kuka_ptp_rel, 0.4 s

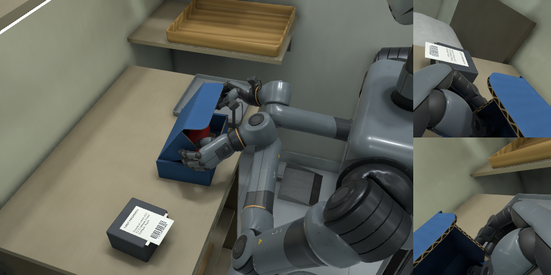R joints -16 22 -13 126 -16 -44 110, 550 -258 127, 73 50 -46, 56 -83 -3, 25, tips 16 26 123, 25 67 125, 6 68 125, -14 68 121. L joints 33 6 -70 91 -34 -113 172, 534 -31 124, 89 -10 -44, -8 -99 7, 0, tips 17 -38 124, 24 -54 125, 6 -54 124, -13 -49 121. Torso joints 662. Base. Camera 145 615 880, 32 -65 -68, -91 -41 -4

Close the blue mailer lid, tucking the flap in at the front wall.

R: PTP_REL {A1 -1.87, A2 24.12, A3 12.98, A4 7.95, A5 28.33, A6 -3.54, A7 -10.03}
R: GRIP(66.8)
R: SET_thumb({thumb_x -0.1, thumb_y -20.5, thumb_z -0.1})
R: SET_index({index_x 1.6, index_y 20.8, index_z 0.2})
R: SET_middle({middle_x 0.0, middle_y 21.0, middle_z 0.1})
R: SET_ring({ring_x -1.7, ring_y 19.5, ring_z 0.1})
L: PTP_REL {A1 0.01, A2 0.14, A3 0.15, A4 0.24, A5 0.04, A6 0.00, A7 -0.15}
SET_torso({t1 -1.2})
